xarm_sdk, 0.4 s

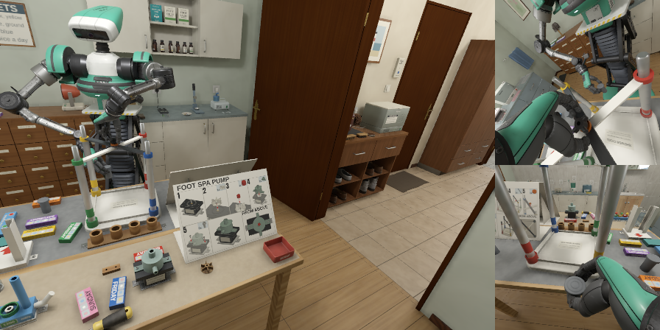R 296 20 97, -7 57 -82, 99 12 -1, 22, tips 15 26 124, 24 63 126, 6 63 125, -10 43 56, -22 42 51. L 508 149 358, 0 1 -100, 63 78 1, 48, tips 15 -15 124, 23 -78 125, 7 -78 125, -10 -40 65, -21 -40 59. Base. Camera 1582 509 772, -88 19 -44, 17 98 8
right.set_servo_cartesian([295.8, 20.1, 97.4, -179.6, -35.0, 96.5])
right.set_gripper_position(191)
right.move_thumb(15.3, 26.2, 124.4)
right.move_index(23.9, 62.5, 125.5)
right.move_middle(5.8, 63.1, 125.2)
right.move_ring(-9.8, 43.0, 56.1)
right.move_little(-21.9, 41.5, 50.5)
left.set_servo_cartesian([508.5, 148.5, 357.7, 179.6, -0.1, 141.1])
left.set_gripper_position(426)
left.move_thumb(15.1, -15.1, 124.0)
left.move_index(23.2, -78.4, 125.3)
left.move_middle(6.7, -77.9, 125.1)
left.move_ring(-9.9, -40.0, 65.3)
left.move_little(-21.2, -39.8, 59.1)
base.move(0.0, 0.0, 0.0)

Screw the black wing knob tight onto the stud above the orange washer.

right.set_servo_cartesian([295.2, 20.1, 97.4, -179.6, -35.0, 96.5])
right.set_gripper_position(53)
right.move_thumb(14.3, 39.2, 120.4)
right.move_index(22.5, 54.7, 123.3)
right.move_middle(5.8, 58.5, 123.8)
right.move_ring(-9.9, 43.2, 56.1)
right.move_little(-21.6, 41.6, 50.4)
left.set_servo_cartesian([509.5, 148.3, 358.3, 180.1, 0.1, 188.1])
left.set_gripper_position(425)
left.move_thumb(15.2, -14.4, 124.0)
left.move_index(23.2, -78.3, 125.3)
left.move_ring(-10.0, -40.1, 65.8)
left.move_little(-20.7, -38.8, 59.8)
base.move(0.0, 0.1, 0.0)
